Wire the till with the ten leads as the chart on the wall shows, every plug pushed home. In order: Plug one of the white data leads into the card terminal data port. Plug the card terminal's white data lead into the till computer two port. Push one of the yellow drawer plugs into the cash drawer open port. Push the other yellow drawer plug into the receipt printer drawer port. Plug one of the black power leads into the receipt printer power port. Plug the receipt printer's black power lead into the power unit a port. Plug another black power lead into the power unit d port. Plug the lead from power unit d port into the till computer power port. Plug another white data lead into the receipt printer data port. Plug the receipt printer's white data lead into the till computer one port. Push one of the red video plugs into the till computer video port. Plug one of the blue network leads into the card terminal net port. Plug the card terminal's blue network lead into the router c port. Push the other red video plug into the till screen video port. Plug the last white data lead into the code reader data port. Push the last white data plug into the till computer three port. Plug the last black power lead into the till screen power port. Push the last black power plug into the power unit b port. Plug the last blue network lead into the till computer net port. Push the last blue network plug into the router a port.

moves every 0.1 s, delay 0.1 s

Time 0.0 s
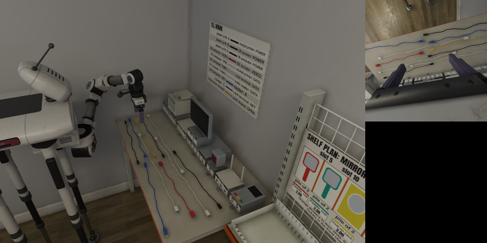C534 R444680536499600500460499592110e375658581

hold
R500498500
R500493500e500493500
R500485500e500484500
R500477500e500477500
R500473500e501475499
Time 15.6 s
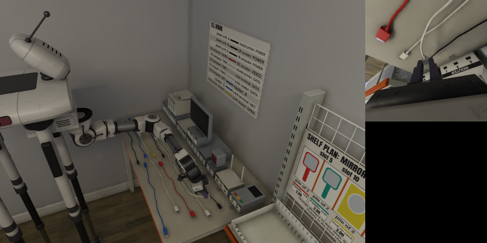C534 R535748454542591501498500600016e464690529

R529508484500480500500
R531511496500482499500
R529511507500484499500
R525509510500487500500e504502479
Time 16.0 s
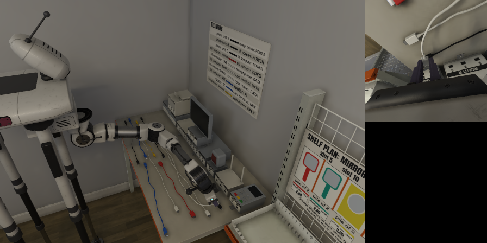C534 R547752449540591512471500596016e469692514

R521507511500491500500e503499485
R517505509500495499500e502499490
R512504506e501501494
R508502503e501500496
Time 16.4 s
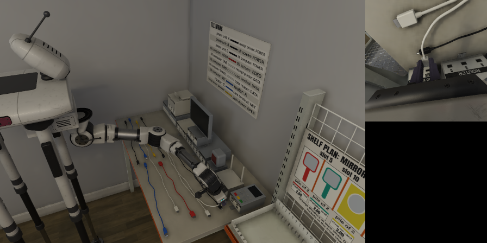C534 R555754453539591516460500592016e470692509

hold
hold
R500500501
hold
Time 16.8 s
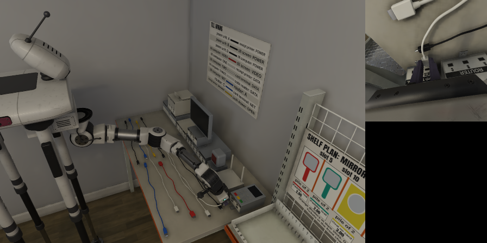C534 R557755453539591516460500592016e470692508

hold
hold
R503499499500499501500
R507499499
R509499500
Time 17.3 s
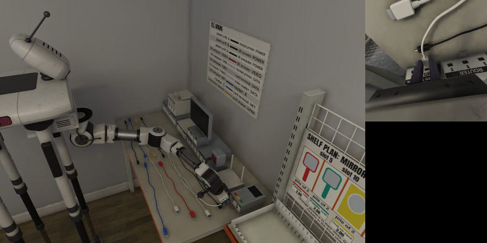C534 R557755453538591517460500592016e470692506

R509500502
R507500503
R506500502
R505500502
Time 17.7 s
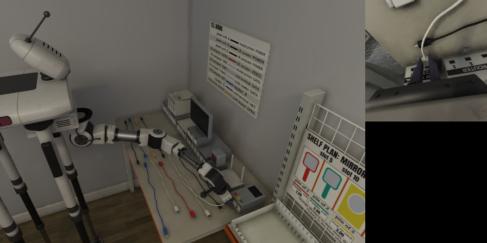C534 R561755454538591517460500592016e470692504

R506500503
R508500504500499499500
R510500505501499498500
R511500506501500497500
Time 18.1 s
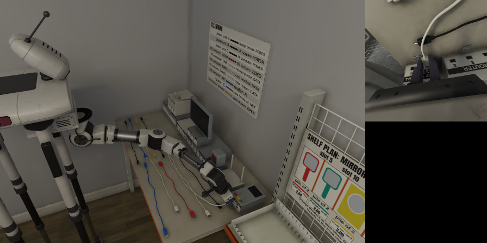C534 R562755454537591517459500591016e471692502

R513500507
R512500507501500497500
hold
hold
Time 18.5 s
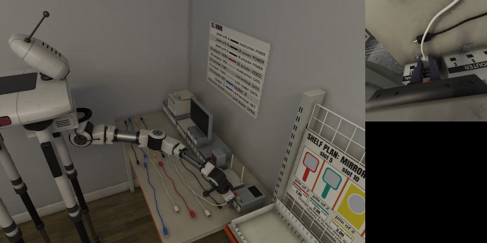C534 R563755454537592517460499591016e471692501

R505500504
R501500502501500496510
R500500502
R500500502
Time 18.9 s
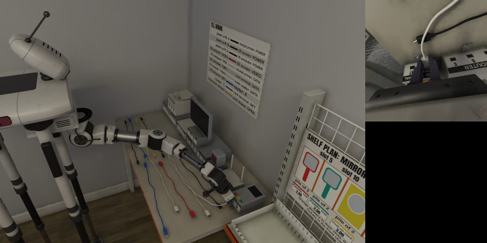C534 R563755454538591517460500592017e471692503

hold
hold
hold
hold
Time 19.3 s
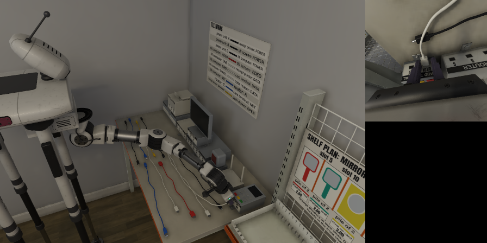C534 R563755455540590518460500591026e470692504

R493488498500499500500
R485477497500498500500e500487514
R472470501500494500500
R462474510500489500500
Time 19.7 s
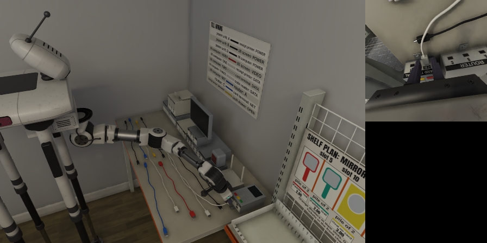C534 R559749454540590518458500591026e470688509

R459482524500486500500
R462491538500485501526e489497542
R465498547500484501500e486500543
R467500550500484501500e483503543
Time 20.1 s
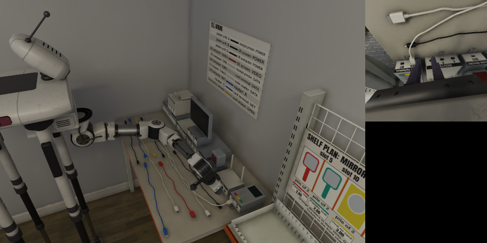C534 R543742465536590525442500581026e466687525

R468502551500484501500e480506542
R468502551500484501500e478505541
R468502551500484501500e477505538
R467502551500485501500e474506538
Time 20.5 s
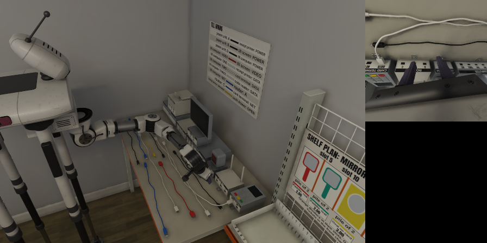C534 R530743485529590532426501567052e457689542

R468502551500485501500e472505537
R468502550500484501500e471502535
R468502550500484501500e471490534
R468502550500485500500e469488533
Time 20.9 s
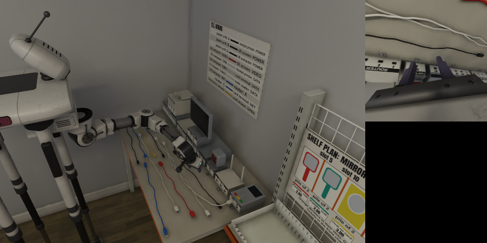C534 R518743505521590537413500550052e446689556

R468501550500485500500e467485532
R468501549499484500500e467482529
R468501549500484501500e464486528
R468501549500485501500e461495526
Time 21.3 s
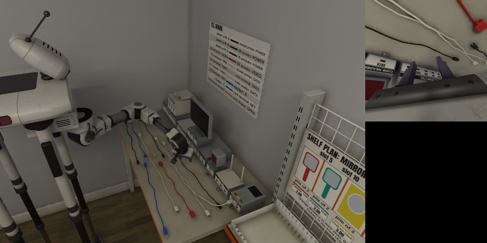C534 R505744526513591540405501530052e431683569

R468501549500485501500e460501523
R468502549500485500500e459500521
R468502549500485500500e459501518
R468501548500485500500e459499516
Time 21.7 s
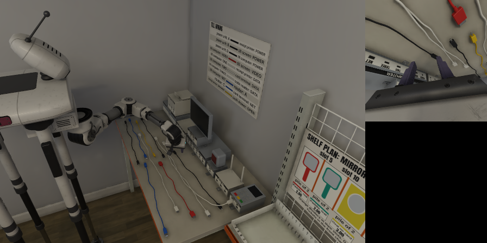C534 R492745546505591542400501509052e415683577

R469501546500485501500e462499513
R472502543500486501500e466500510
R476504537500488500500e470503507
R479507532500490500500e475502505
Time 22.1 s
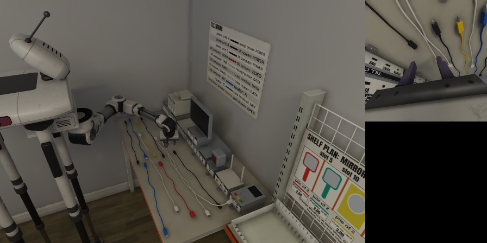C534 R480745564496591542401500489052e400684582

R482509526500492500500
R486510521500493500500
R490509514500495500500
R494507509500497500500
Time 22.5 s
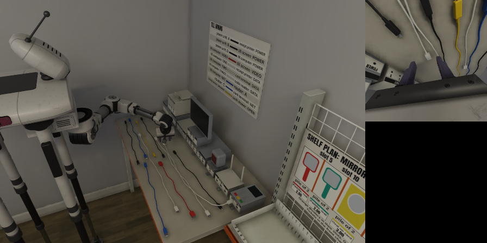C534 R474749574491591540402500478052e393685583

R497503504500498500500
hold
R500500500
hold
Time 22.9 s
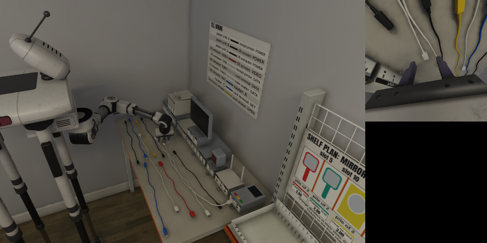C534 R473750575490591540403500476052e393686583

hold
R500506505500496500472
R500512509500492500500
R500516510500492500500
R499515509500494500500e503504499
R498514507e502504499
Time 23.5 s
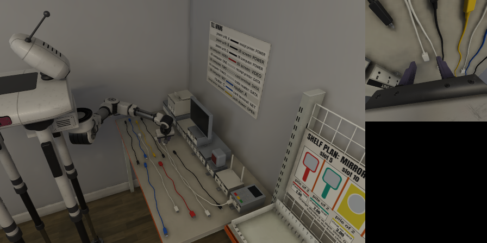C534 R473755579487591539405500467039e394689582

R498511505
R499508504500500500500
R499505503
R500503501
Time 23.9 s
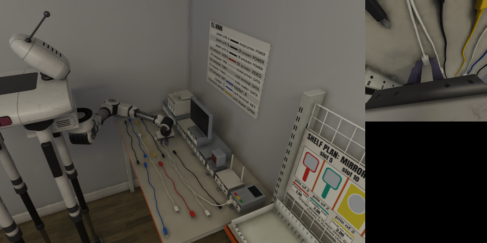C534 R472759581486591539406500466024e393690582

hold
hold
R500500500500500500476
hold
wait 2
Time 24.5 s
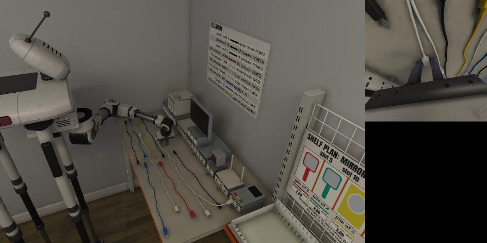C534 R472759581486591539406500466024e393691582

hold
hold
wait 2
R502488498500503500500
R506478496500507500500
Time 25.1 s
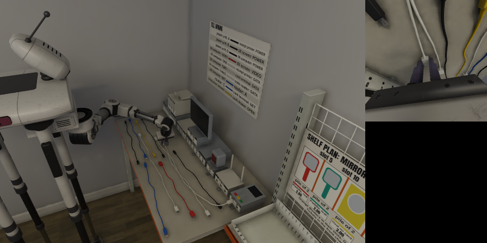C534 R472759581486591539406500466016e393690582

R510473493500513500500
R513476490500518500500e501483502
R515482484500520500500e505483501
R516488479500521500500
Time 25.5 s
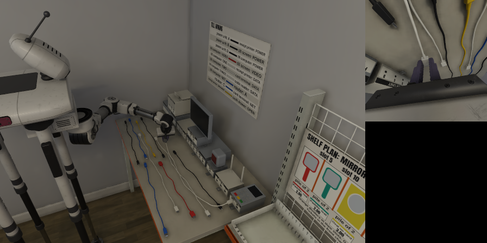C534 R476749578494591541401500485016e394683583

R517495476500521500500
R517499475500521500500
R516501475500520500500
R516501474500520499500e508495499
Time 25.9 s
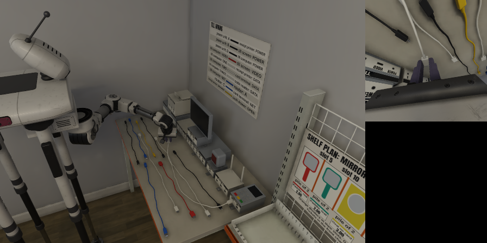C534 R483747568506591541401500514016e398682582

R515501473500520500500
R515501474500521500500
R516502473500521500500
R516501474500520499500
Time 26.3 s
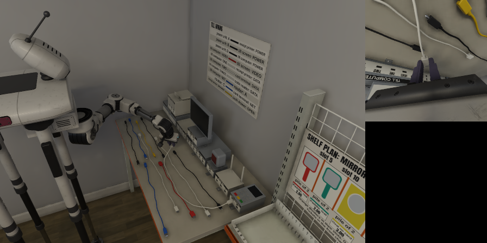C534 R489748557517591538409500542016e402681582

R517501474500520500500e512498497
R518502475499521500500e512495497
R521504478500521500500
R524506482500520500500
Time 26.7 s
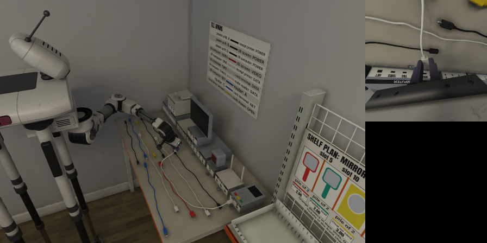C534 R496749547528591531425500566016e406680580

R526507490500520500500
R527509498499520499500
R526509505499520499500
R525509508500519499500e503500499
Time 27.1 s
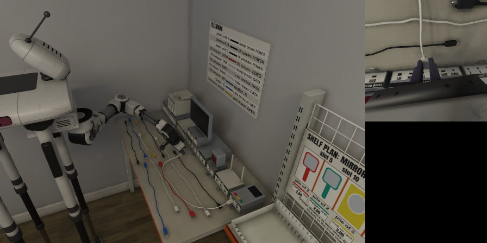C534 R506752543535591522446501584016e410682579

R521507508500513500500
R517505507500507500500
R512503505500503500500
R508502504
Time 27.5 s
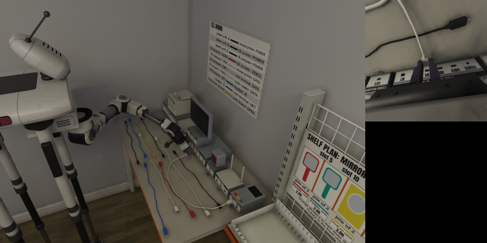C534 R514755546539591516460501592016e412682578

R504500502
hold
hold
hold
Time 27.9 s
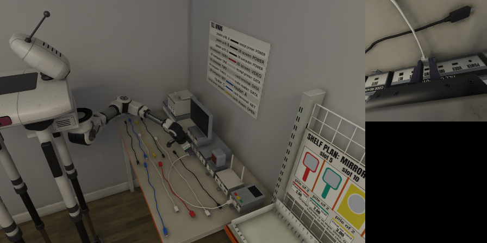C534 R516755547539591516461501592016e413683578

hold
R504500498
R508500497
R510500499
R510500502500499499500
R508500503
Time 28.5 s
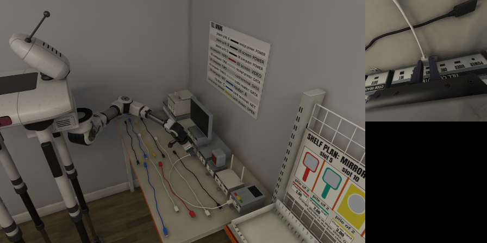C534 R519755547539591516461500592016e416683577

R506500503
R505500503
R506500503
R508499503
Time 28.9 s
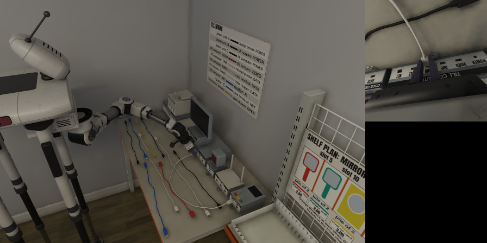C534 R521755547539591516460501592016e417684576

R509499504
R511499505501500497500e505498498
R512499506
hold
